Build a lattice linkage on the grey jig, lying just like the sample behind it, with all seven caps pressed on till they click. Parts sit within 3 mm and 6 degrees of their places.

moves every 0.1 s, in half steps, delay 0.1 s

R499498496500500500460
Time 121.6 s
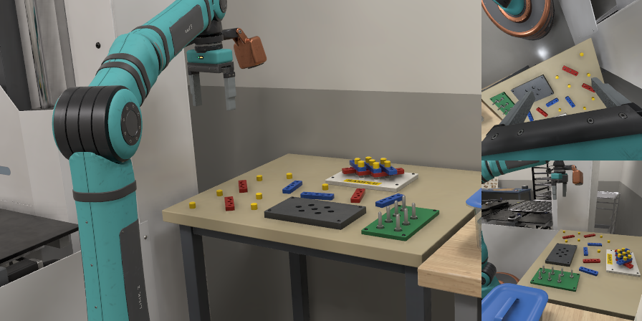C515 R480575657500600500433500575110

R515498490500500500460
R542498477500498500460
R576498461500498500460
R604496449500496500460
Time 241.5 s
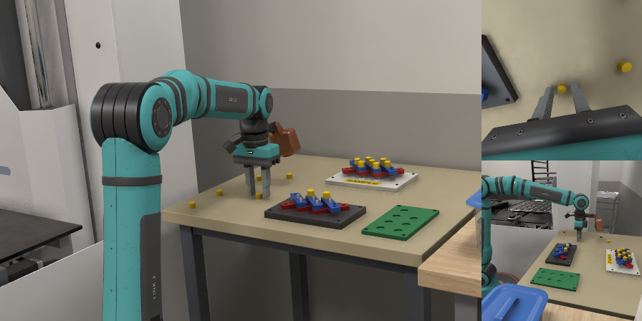C515 R501637681500600500419500559034

R501498498500500500466
hold
hold
hold
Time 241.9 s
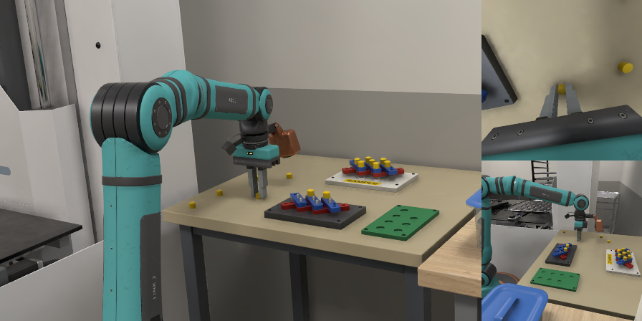C515 R501637681500600500419500559015

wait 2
R501470496
R505442491
R515414475
R528404454
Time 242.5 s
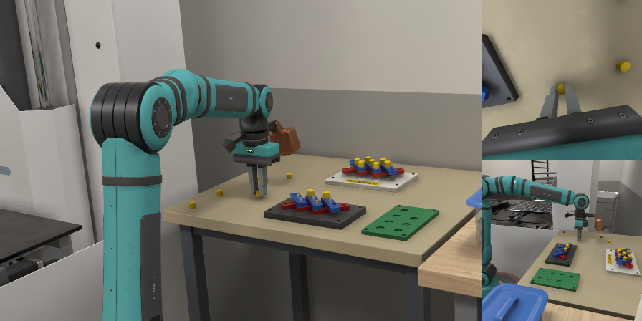C515 R502634681500600500419500559015

R546418428
R560440407
R570468393
R574486388
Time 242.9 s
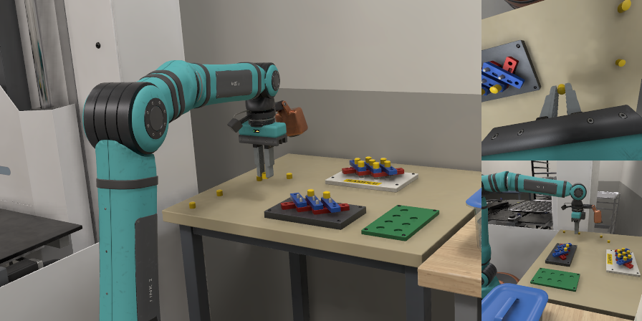C515 R508621672500600501419499559015

R573500390
R570508395
R555522418
R537528442
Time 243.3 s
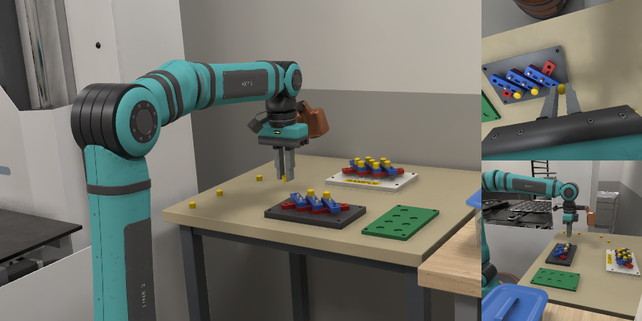C515 R519621655499600501419499559015

R520526468499500498500
hold
hold
hold
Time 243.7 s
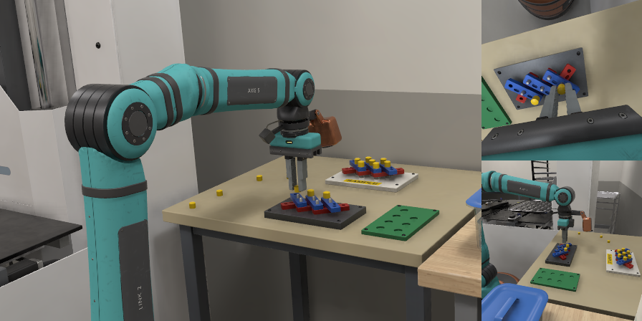C515 R524625647500600500419500559015

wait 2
R498502499
R498506499
R498512499
R499514498
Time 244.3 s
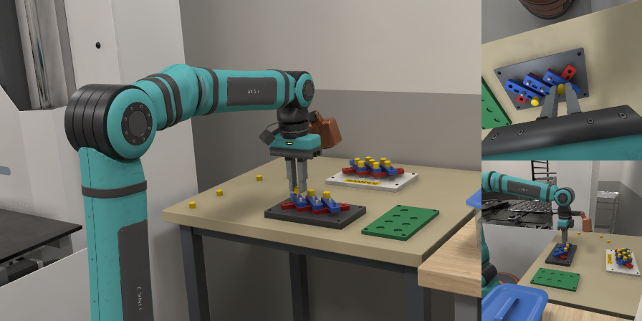C515 R524625647500600500419500559015

hold
R499506498
hold
hold
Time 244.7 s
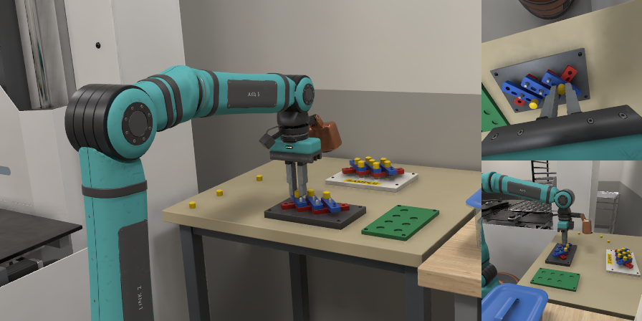C515 R524627647500600500419500559015

hold
R501498498500500500510
R501498498500500500509
hold
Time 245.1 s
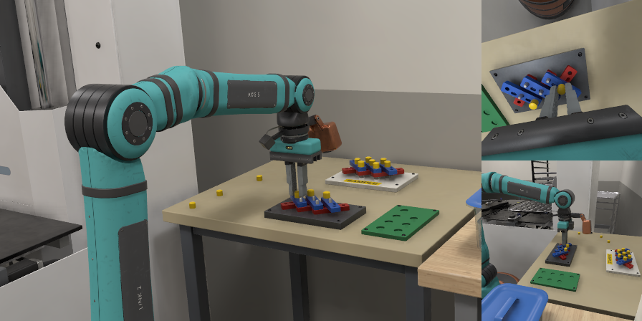C515 R524628647500600500419500559024

hold
R498494501
R494476515
R488460534
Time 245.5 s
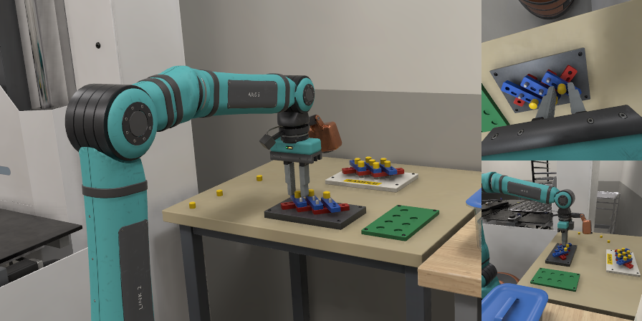C515 R524627648500600500419500559024

R478458571
R468470603500500500510
R459484630
R455494641
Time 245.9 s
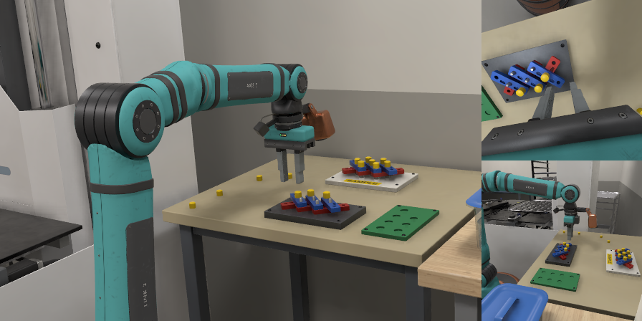C515 R521622659500600500419501559034

R455496643
R455496643
R457496644
R457498644
